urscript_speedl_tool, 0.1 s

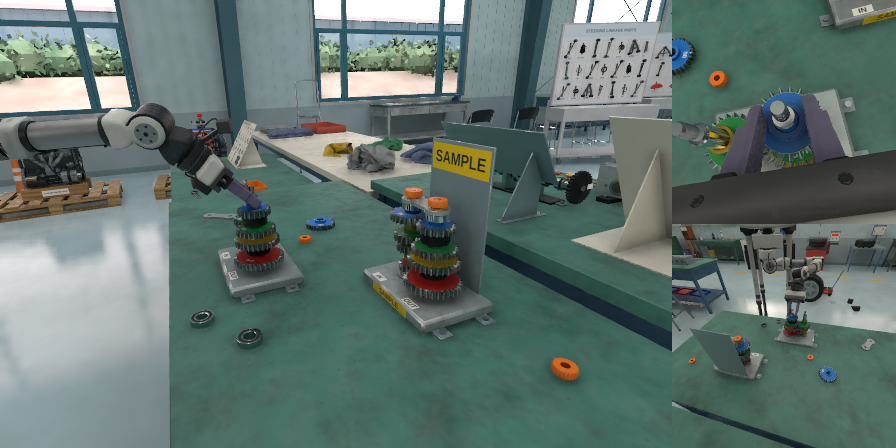R -178 212 738, 66 70 27, 38 -1 -92, 33. Base. Camera 389, -1 35 94, 100 3 0

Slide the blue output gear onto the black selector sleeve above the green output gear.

speedl(in_tool([0.000, 0.000, 0.000, 0.00, 0.00, 0.00]), a=5)
rq_move(135)
set_base([0.000, 0.000, 0.00])
